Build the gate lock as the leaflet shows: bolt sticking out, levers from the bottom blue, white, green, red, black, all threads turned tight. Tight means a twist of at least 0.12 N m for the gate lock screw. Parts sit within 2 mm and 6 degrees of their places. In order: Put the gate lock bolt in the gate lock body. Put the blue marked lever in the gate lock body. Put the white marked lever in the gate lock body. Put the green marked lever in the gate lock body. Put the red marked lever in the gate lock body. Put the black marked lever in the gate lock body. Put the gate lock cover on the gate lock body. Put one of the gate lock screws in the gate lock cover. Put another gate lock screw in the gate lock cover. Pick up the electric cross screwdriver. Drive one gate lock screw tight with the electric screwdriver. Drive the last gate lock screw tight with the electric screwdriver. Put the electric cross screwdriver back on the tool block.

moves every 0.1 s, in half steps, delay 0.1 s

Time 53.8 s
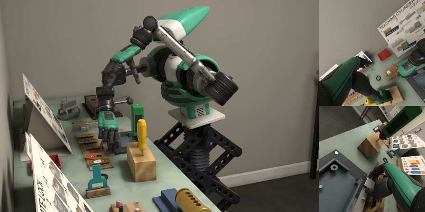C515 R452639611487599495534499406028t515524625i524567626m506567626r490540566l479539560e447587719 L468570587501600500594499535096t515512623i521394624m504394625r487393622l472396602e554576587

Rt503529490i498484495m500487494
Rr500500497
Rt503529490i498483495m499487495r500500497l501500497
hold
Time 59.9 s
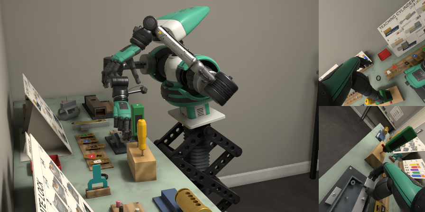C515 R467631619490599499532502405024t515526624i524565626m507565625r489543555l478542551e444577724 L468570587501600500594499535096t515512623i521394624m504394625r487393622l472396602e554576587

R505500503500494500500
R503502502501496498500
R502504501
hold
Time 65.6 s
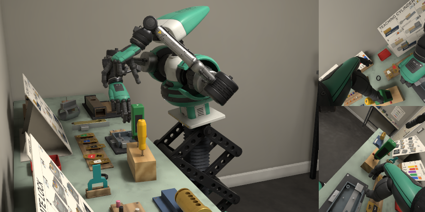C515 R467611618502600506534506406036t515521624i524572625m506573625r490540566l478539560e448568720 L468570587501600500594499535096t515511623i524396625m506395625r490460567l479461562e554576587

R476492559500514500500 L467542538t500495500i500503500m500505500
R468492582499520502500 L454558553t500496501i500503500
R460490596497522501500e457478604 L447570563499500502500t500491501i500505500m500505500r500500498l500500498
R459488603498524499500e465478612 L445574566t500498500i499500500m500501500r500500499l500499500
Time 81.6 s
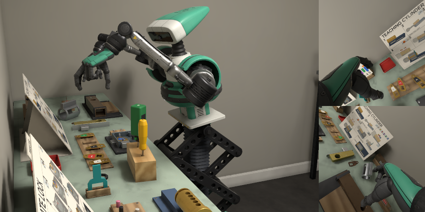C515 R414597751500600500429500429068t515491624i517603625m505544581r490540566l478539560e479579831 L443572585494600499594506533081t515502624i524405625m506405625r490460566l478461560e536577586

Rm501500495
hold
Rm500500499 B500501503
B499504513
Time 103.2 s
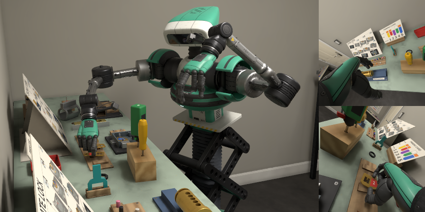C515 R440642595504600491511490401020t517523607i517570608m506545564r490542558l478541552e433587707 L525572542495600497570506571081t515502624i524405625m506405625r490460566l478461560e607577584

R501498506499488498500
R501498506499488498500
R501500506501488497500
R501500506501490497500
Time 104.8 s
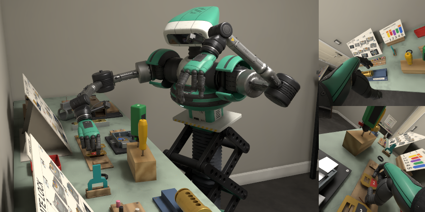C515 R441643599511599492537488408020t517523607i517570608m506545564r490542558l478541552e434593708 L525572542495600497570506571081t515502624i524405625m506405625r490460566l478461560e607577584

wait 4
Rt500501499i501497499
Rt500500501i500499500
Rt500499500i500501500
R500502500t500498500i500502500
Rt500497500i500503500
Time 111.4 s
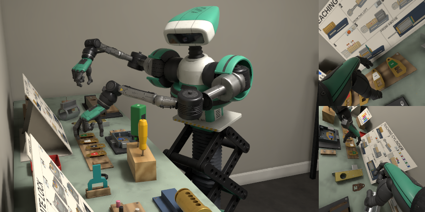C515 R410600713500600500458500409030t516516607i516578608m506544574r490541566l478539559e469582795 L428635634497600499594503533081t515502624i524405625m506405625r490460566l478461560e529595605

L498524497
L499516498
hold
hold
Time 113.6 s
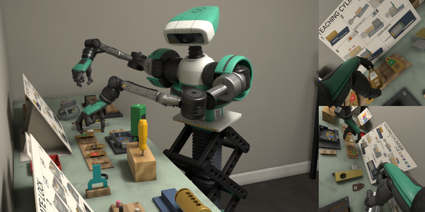C515 R410600713500600500458500409030t516516607i516578608m506544574r490541566l478539559e469582795 L431628634497600499599503515069t515496625i524412626m506411625r490459558l479460553e532593601

L546496497501564502500m501505500r500499499l500499499
L547496499501564502500
L547500499501564502500
L547500499502564503500r500499499
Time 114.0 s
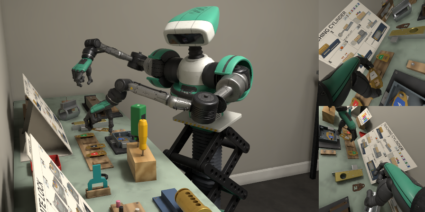C515 R410600713500600500458500409030t516516607i516578608m506544574r490541566l478539559e469582795 L440627634495600501596505473069t516496625i524412626m506411625r490458557l478458551e541595594

L546500497504564503500
L546500497503564501500
L547500499503564501500
L547500499503564501500
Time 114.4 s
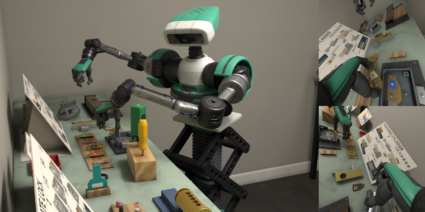C515 R411600713500600500458500409030t516516607i516578608m506544574r490541566l478539559e469582795 L449627634494600504575507434069t516496625i524412626m506411625r490458556l478458551e547599591

L543502499503560501500e499506503
L537506497503554501500e495502503
L529516498502542499500
L522524499502532499500
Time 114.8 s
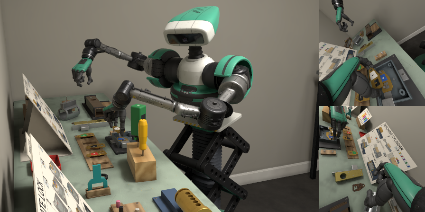C515 R411600713500600500458500409030t516516607i516578608m506544574r490541566l478539559e469582795 L458628633495600508544509411069t516496625i524412626m506411625r490458556l478458551e547600592

L513524499501518497500
L507520501
L501512502
hold
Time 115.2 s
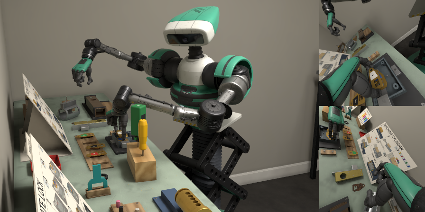C515 R410600713500600500458500409030t516516607i516578608m506544574r490541566l478539559e469583795 L460633633497600509534509406069t516496625i524412626m506411625r490458556l478458551e547602593

L500500500
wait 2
L499504503499502498500
L500508504501504497500
L500510504
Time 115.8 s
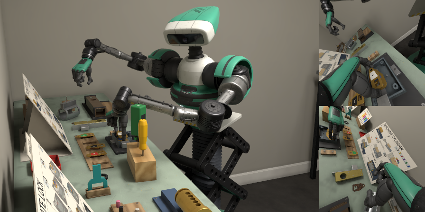C515 R411600713500600500458500409030t516516607i516578608m506544574r490541566l478539559e469583795 L460634634498600509534509406069t516496625i524412626m506411625r490458556l478458551e547603593

L501508502
L500506500
L500506500
L500506500
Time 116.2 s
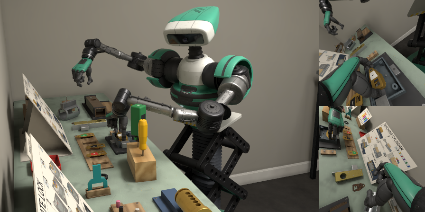C515 R410600713500600500458500409030t516516607i516578608m506544574r490541566l478539559e469583795 L460635634499600509533509406069t516496625i524412626m506411625r490458556l478458551e546603593

L500506500
Lt499488500
hold
L501502502
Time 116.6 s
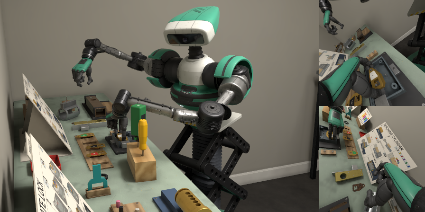C515 R411600713500600500458500409030t516516607i516578608m506544574r490541566l478539559e469582795 L460636634498600509533509406069t515496625i524412626m506412625r490458556l478458551e546604594

hold
L501502502499500498500
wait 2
Lt500494500i499503500m501502500
L500500500t500499500i500500501m500499500
Lt500501500i500499500
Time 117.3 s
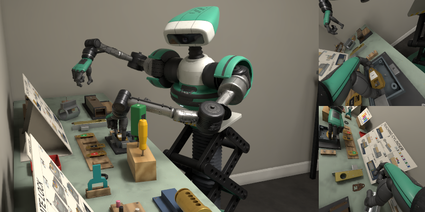C515 R411600713500600500458500409030t516516607i516578608m506544574r490541566l478539559e469583795 L460636634499600510533509406069t515496625i524412626m506412625r490458556l478458551e546604594

L500496500t500502500i500498500m500498500
L500488500t500502500m500497500
L500476500t500503500i500497500m500496500
L495464503500494500500t500503500i500496500m500496500
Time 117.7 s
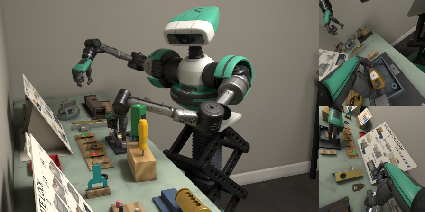C515 R410600713500600500458500409030t516516607i516578608m506544574r490541566l478539559e469583795 L460635634499600509533509406073t515498625i524409626m505410625r490458556l478458551e546604593

L490456506500486500500m500496500r500502502l500501501
L476462511498470501500m501497500r500502506l500500503
L466476517497458499500l500501504
L455490523497446499500l501503504e496484497
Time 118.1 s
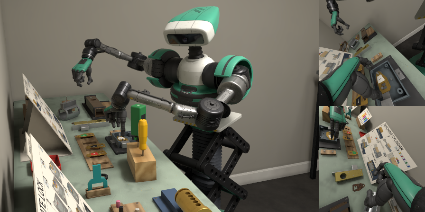C515 R410600713500600500458500409030t516516607i516578608m506544574r490541566l478539559e469582795 L458628635498600509542509410080t515501625i524406626m506405625r490459558l478459552e545601593

L448494527497440499500r500500502l501502505e491482500
L446496526498436501500r500500502e486480503
L446498526498436501500t500501500r500500502
L446498526498436501500r500500502l500500502
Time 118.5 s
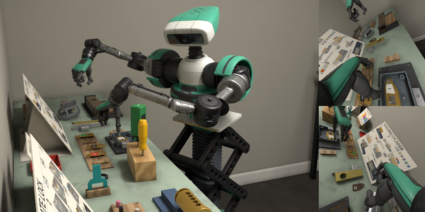C515 R410600713500600500458500409030t516516607i516578608m506544574r490541566l478539559e469582795 L448626639497600505574506433081t515501625i524405626m506405625r490460563l479461558e543597593

L444496527497436499500r500500502l500500501
L445496529499436498500r500500502
L444498527499436498500
L444498527497436499500
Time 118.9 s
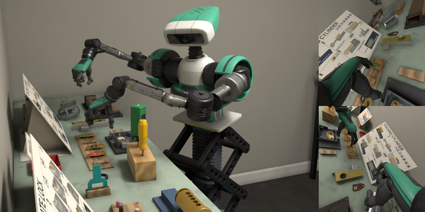C515 R411600713500600500458500409030t516516607i516578608m506544574r490541566l478539559e469582795 L437626644496600503596504471082t515502625i524405626m506405625r490460565l479461560e536593598

L446498526497436499500e442472556
L449506524499442498500e446460558
L454516521499448498500e451456560
L465530515497460499500e462474551
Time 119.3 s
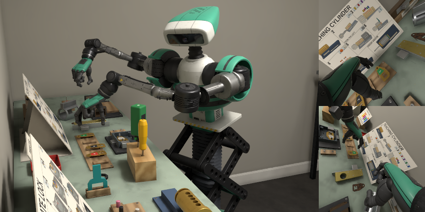C515 R410600713500600500458500409030t516516607i516578608m506544574r490541566l478539559e469582795 L426626649497600500599503513082t515502625i524405626m506405625r490460566l479461560e525587608

L476540511497470499500
L489538504
L497526502500494500500
hold
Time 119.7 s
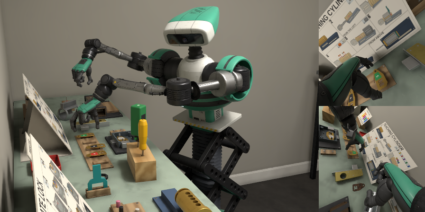C515 R410600713500600500458500409030t516516607i516578608m506544574r490541566l478539559e469583795 L420633652498600499594502534082t515502625i524405626m506405625r490460566l479461560e519585617

L500504500
hold
hold
hold
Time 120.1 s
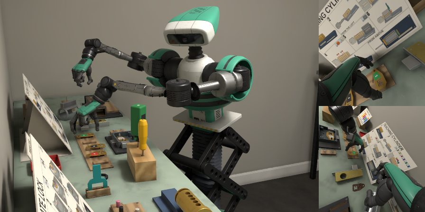C515 R410600713500600500458500409030t516516607i516578608m506544574r490541566l478539559e469583795 L420634652498600499594502535082t515502625i524405626m506405625r490460566l479461560e519586617

L500506500
L500512500
L497522499500502500500
L496526500
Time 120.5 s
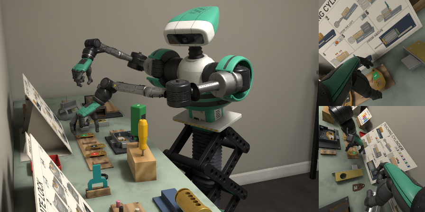C515 R411600713500600500458500409030t516516607i516578608m506544574r490541566l478539559e469583795 L420636652498600499594502534082t515502625i524405626m506405625r490460566l479461560e519587617

L497522499
L500514500
hold
hold
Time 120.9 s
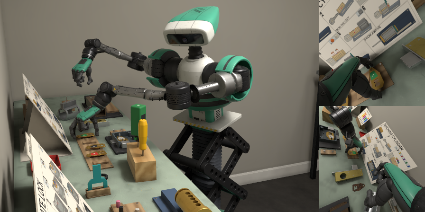C515 R410600713500600500458500409030t516516607i516578608m506544574r490541566l478539559e469583795 L420640652498600499594502534082t515502625i524405626m506405625r490460566l479461560e519589617

L500500500
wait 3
Lt500496500i499503500m500505500
hold
Lt500496500i500503500m500505500
Lt500496500i500503500m500504500
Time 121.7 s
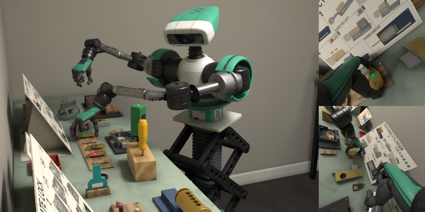C515 R410600713500600500458500409030t516516607i516578608m506544574r490541566l478539559e469583795 L420640652498600499594502534076t515499625i524408626m506408625r490460566l479461560e519589617

Lt500496500i500503500
Lt500501500i500503500
Lt500498500i500499500m500501500
Lt500493500i500501500m500503500r500500499l500500499
Lt501487500i500503500m500505499r500500497l501500497
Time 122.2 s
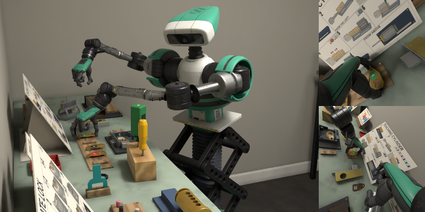C515 R410600713500600500458500409030t516516607i516578608m506544574r490541566l478539559e469583795 L420640652498600499594502534073t515498624i524410626m506411625r490460566l479461560e519589617

Li499505500
L500494500t501488500i499507500m500507499r500500497
L500484500i499508500m500507500r500500497l501500497
L502466499500502500500t500488500i499507500
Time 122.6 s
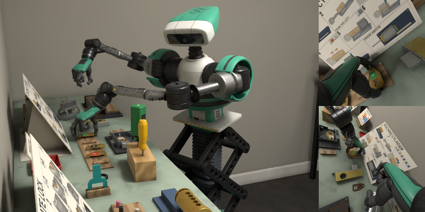C515 R410600713500600500458500409030t516516607i516578608m506544574r490541566l478539559e469583795 L420640652498600499594502534069t515495624i524410625m506412625r490460563l479461557e519589617

L505448497501506502500r500500497e505472488
L515444494501516502500r500500497l500500498
L528454489499530503500
L542474481499544503500
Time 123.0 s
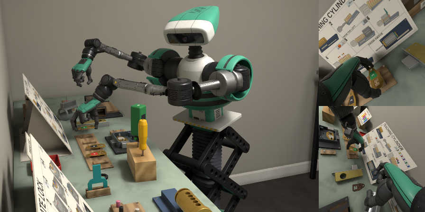C515 R410600713500600500458500409030t516516607i516578608m506544574r490541566l478539559e469582795 L421631651497600499596503527068t515495624i524411625m505412625r491460559l479461554e520585615

L551486476499556503500t500489500r499499498l500499499
L556496473501562502500
L559498474501564502500
L559498474501564502500i499505500m501506499r500499499l500499499
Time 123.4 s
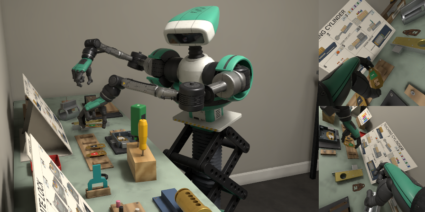C515 R410600713500600500458500409030t516516607i516578608m506544574r490541566l478539559e469582795 L431628646495600500599505489069t515495624i524411625m505412625r490459557l479460552e530586602

L559498474501564502500
L559500474503566501500
L558500472503566501500r500498499l500499499e541522475
L556500473503566501500e531520482
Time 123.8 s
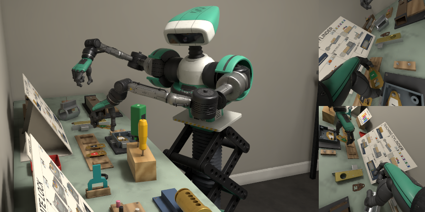C515 R411600713500600500458500409030t516516607i516578608m506544574r490541566l478539559e470582795 L443628641494600503585506447069t515495624i524411625m506412625r490459557l478459551e541591594

L556500473503564501500t500490500e524520489
L555500476504562500500e516520496
L552502478504558500500i498505500e510514497
L542508481502548499500
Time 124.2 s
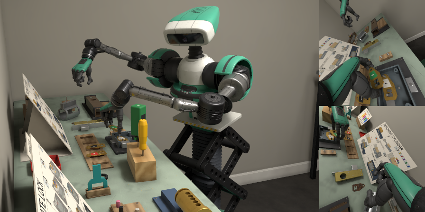C515 R410600713500600500458500409030t516516607i516578608m506544574r490541566l478539559e469582795 L454628637495600507555509417069t515496624i524411625m506412625r490457556l478458551e546595591

L532520484502538499500
L520526491502524499500
L511526496502512499500
L503518498
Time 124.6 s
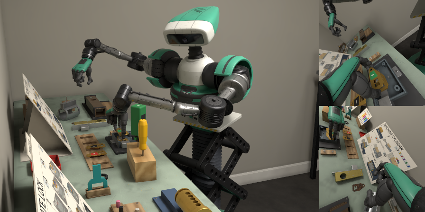C515 R410600713500600500458500409030t516516607i516578608m506544574r490541566l478539559e469583795 L460632634497599510534510407069t515496624i524411625m506413625r490457556l478458551e547598591

L500510500499500498500
hold
hold
hold
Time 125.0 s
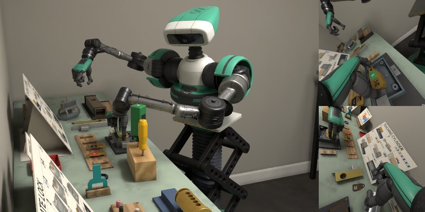C515 R410600713500600500458500409030t516516607i516578608m506544574r490541566l478539559e469583795 L460634634498600509534509406069t515496624i524411625m506413625r490457556l478458551e547599591

hold
L501502502
L499506503501498497500
L499508503t499490500m502505499
L498508501
L500506500
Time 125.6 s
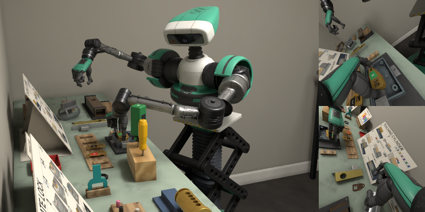C515 R410600713500600500458500409030t516516607i516578608m506544574r490541566l478539559e469583795 L460635634499600510535509407069t515496624i524411625m506412625r490457556l478458551e547599591

L502506499
L502504499
L500504500
hold
